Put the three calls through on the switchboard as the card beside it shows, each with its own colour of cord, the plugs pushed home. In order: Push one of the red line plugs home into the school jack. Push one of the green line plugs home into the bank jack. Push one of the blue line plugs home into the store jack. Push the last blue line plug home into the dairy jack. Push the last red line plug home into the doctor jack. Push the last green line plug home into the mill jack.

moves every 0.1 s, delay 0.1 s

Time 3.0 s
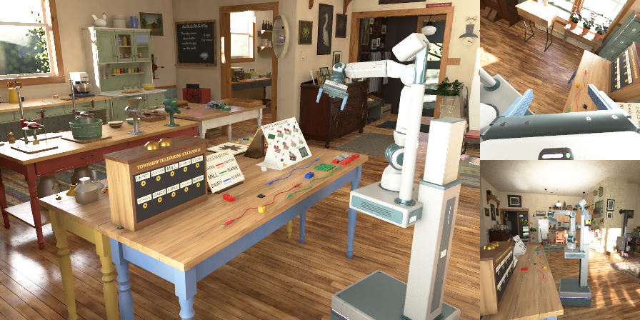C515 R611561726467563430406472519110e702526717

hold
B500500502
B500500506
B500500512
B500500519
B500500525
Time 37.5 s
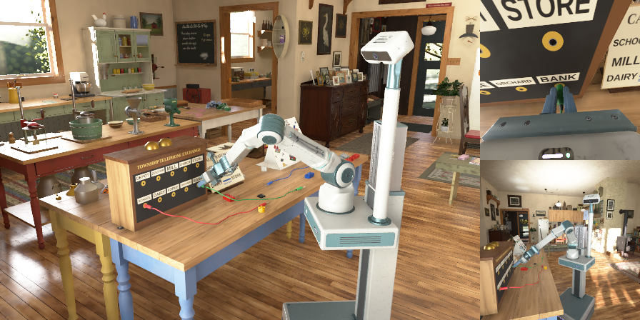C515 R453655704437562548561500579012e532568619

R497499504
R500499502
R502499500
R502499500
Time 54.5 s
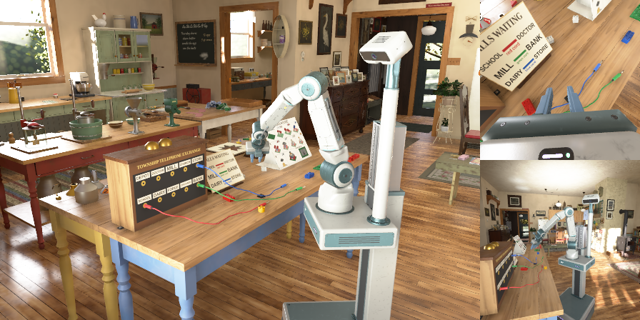C515 R525633733498579562600500504028e572531647

R537522528504519500500
R535524527505518500500
R533526527505518499500e455525507
R530529525506518498500e453530511
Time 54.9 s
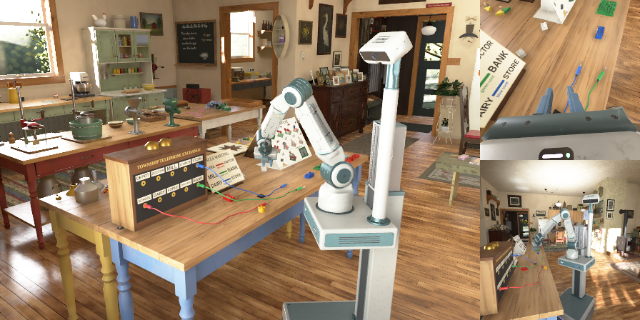C515 R540643745516575565597500476028e555540647

R528531524506518498500e453534516
R525533521506518497500e453539518
R523536520506518497500e457541522
R518536517505514497500e464541522
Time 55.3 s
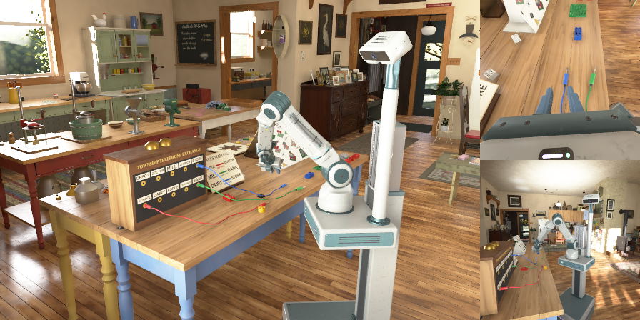C515 R551658755536568564588500452028e535556655

R514535514504509498500e471537520
R509528509502505499500e481528516
R506519506e490517511
R503510503500500500500e496507506
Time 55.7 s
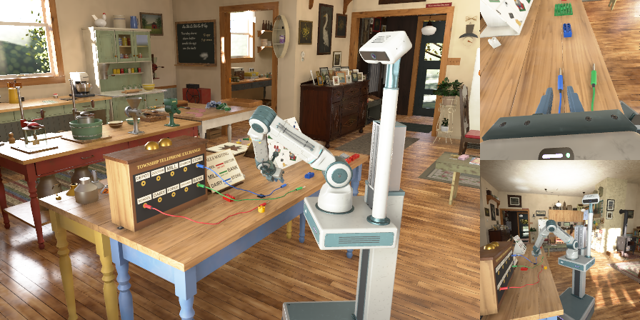C515 R555670759543565563583500444028e527568662

R501503501
hold
hold
R500500500
R503501504500501500500
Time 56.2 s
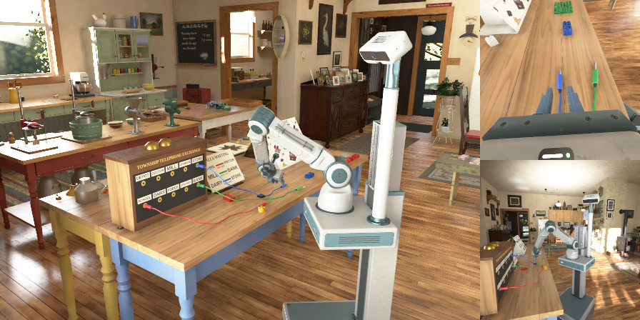C515 R555671759543565563583500444028e526568663

R506502509500503500500
R509504514500503500500
R511506516500503500500
R510508514
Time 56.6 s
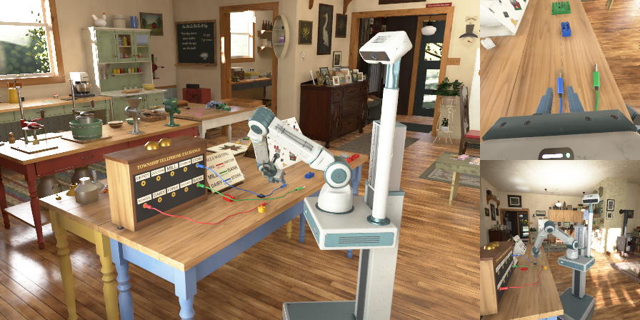C515 R558672764545565561581500441028e526570669

R507509511500501500500
R504508506
R503506503
hold
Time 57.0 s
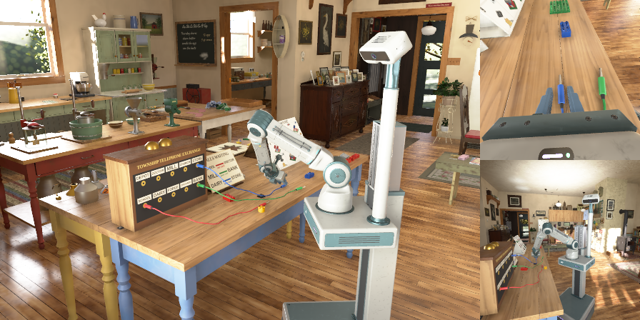C515 R561676768546565561580500440028e525574672

hold
R500500500
hold
R500501500
R500502500
R500505500
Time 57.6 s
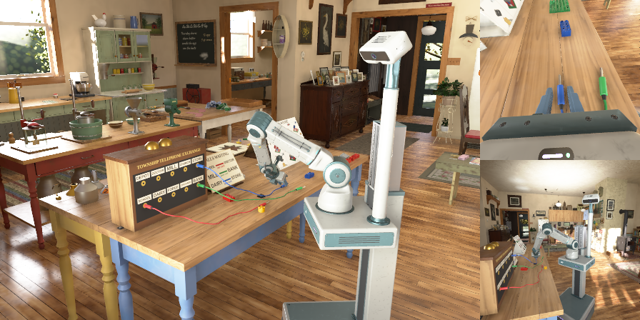C515 R561676768546565561580500440028e525575673

R500506500
R500506500
R500505500
R500500500
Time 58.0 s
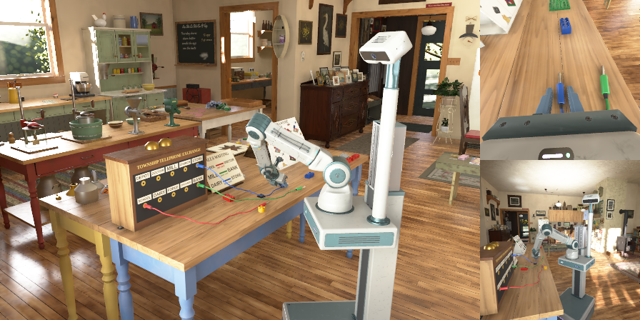C515 R561678768546565561580500440028e523577673

hold
hold
hold
hold
